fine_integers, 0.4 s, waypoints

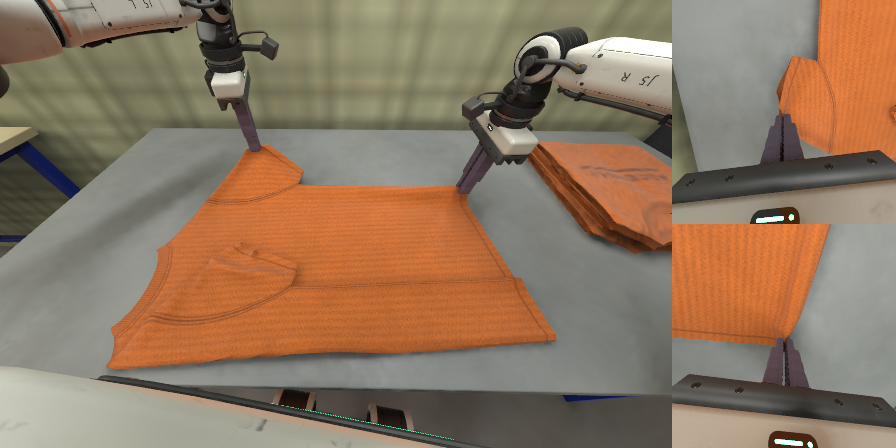R 604 -226 843, 10 1 -99, 98 19 10, 5. L 619 285 899, 9 2 -100, -95 -31 -10, 2. Base. Head 9 49. Camera 147 12 1183, 65 10 -75, 15 -99 0
60423,-22597,84337,19468,23707,1153,473,61870,28518,89911,-24807,18067,-1009,213,0,0,0,1504,8503

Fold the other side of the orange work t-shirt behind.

59905,-22763,85065,19322,23526,1515,528,60584,28281,91828,-24563,18151,-1210,360,19,-1,-1,1498,8501
